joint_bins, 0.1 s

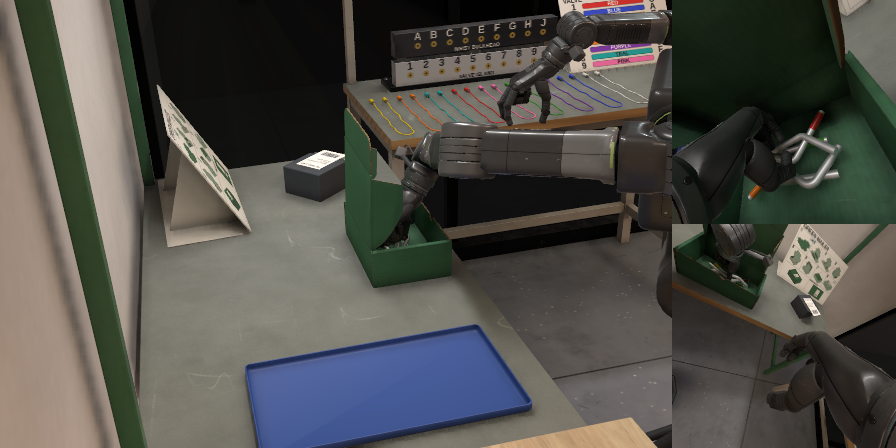R joints 64 98 -55 131 88 -58 17, 351 -347 1050, 0 0 -100, 94 35 0, 60, tips 15 9 124, 23 84 125, 7 84 125, -10 40 66, -21 39 60. L joints 88 0 -113 66 63 -86 123, 560 27 869, 0 0 -100, -64 -77 0, 6, tips 18 -32 106, 18 -62 108, 7 -44 71, -10 -41 63, -21 -40 57. Torso joints 320. Base. Camera 38 1392 1646, 38 -81 -44, -92 -40 -6

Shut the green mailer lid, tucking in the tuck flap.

128 128 128 128 128 128 128 160 128 128 128 128 128 128 128 128 128 128 128 128 128 128 128 130 129 129 130 129 126 127 25 127 130 128 127 126 128 128 128 128 128 129 129 128 128 129 128 128 128 128
